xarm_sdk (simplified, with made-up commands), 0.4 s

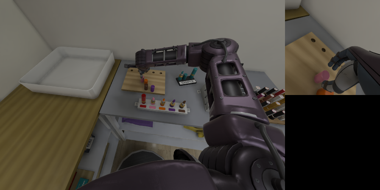R 582 -134 81, 0 0 -100, 94 -35 -1, 32, tips 13 17 104, 20 62 105, 6 62 105, -8 34 56, -18 33 50. Head -14 54. Camera 122 -20 525, 56 -14 -81, -25 -97 0
arm.set_servo_cartesian([582.5, -134.3, 81.1, -179.7, -0.2, 69.7])
arm.set_gripper_position(341)
arm.move_thumb(12.7, 16.9, 104.4)
arm.move_index(20.3, 61.6, 105.4)
arm.move_middle(5.6, 62.1, 105.2)
arm.move_ring(-8.4, 33.9, 55.7)
arm.move_little(-17.7, 33.3, 49.6)
head.move(-14.3, 54.4)

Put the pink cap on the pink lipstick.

arm.set_servo_cartesian([586.2, -136.5, 76.4, -179.9, -0.3, 67.9])
arm.move_thumb(12.6, 16.9, 104.3)
arm.move_middle(5.6, 62.7, 105.1)
arm.move_little(-17.5, 33.3, 49.7)
